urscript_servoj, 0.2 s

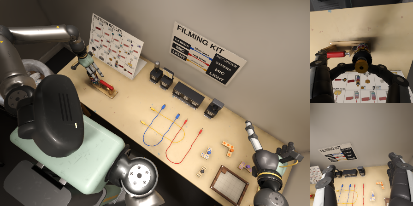R joints 87 133 -58 128 -42 20 -154, 399 -535 600, 92 9 -39, 2 -98 -20, 126, tips 0 -75 145, 23 74 147, 0 74 147, -23 74 147. L joints 97 68 -116 106 -69 -1 25, 452 397 168, 0 -4 -100, 20 98 -4, 24, tips 0 22 128, 23 -87 141, 0 -20 130, -23 -87 141. Torso joints 857. Base. Camera 64 -264 1217, 36 17 -92, 52 -86 4
servoj([1.5259, 2.3143, -1.0124, 2.2347, -0.7264, 0.3456, -2.6939]) # right
rq_move(0) # right
set_thumb([0.000, -0.075, 0.145]) # right
set_index([0.023, 0.074, 0.147]) # right
set_middle([0.000, 0.074, 0.147]) # right
set_ring([-0.023, 0.074, 0.147]) # right
servoj([1.6847, 1.1916, -2.0254, 1.8500, -1.2000, -0.0162, 0.4326]) # left
rq_move(206) # left
set_thumb([0.000, 0.022, 0.128]) # left
set_index([0.023, -0.087, 0.141]) # left
set_middle([0.000, -0.020, 0.130]) # left
set_ring([-0.023, -0.087, 0.141]) # left
set_torso([0.857])
set_base([0.000, 0.000, 0.0000])

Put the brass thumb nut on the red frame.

servoj([1.5283, 2.3160, -1.0203, 2.2374, -0.7232, 0.3427, -2.6969]) # right
servoj([1.6921, 1.1678, -2.0462, 1.8317, -1.2066, -0.0008, -0.0593]) # left
rq_move(236) # left
set_thumb([0.000, 0.017, 0.126]) # left
set_middle([0.000, -0.011, 0.126]) # left
set_torso([0.859])
set_base([0.000, 0.000, -0.0003])
